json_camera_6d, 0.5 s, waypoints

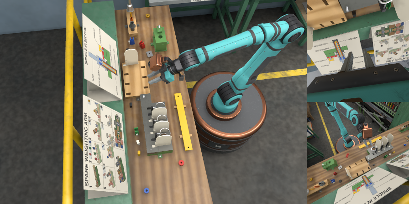R -13 -118 1341, -82 36 45, 14 88 -45, 30. Camera 2227, 0 -45 -89
{"arm": {"position": [-0.013, -0.118, 1.341], "rotation": [0.559, 0.305, 0.771, 0.139, 0.882, -0.450], "gripper": 0.030}}

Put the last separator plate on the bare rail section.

{"arm": {"position": [-0.065, -0.291, 1.447], "rotation": [0.557, 0.306, 0.772, 0.134, 0.884, -0.448], "gripper": 0.030}}
